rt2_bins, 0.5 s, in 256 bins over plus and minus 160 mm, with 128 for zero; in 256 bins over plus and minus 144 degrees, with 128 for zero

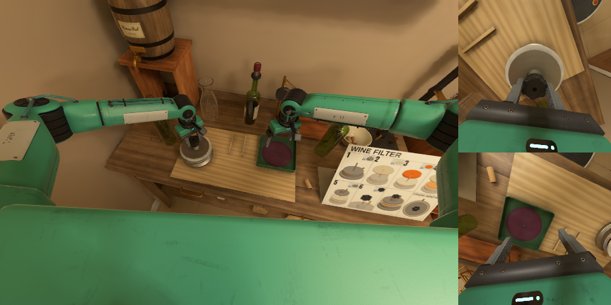R 570 -183 194, 0 0 -100, -36 93 0, 100. L 591 194 136, 0 0 -100, -65 76 0, 47. Base. Head 3 58. Camera 125 3 800, 52 3 -85, 5 -100 0

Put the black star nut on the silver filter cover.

0 128 128 128 128 128 128 24 128 128 128 128 128 79 168 128 128 128 128 128
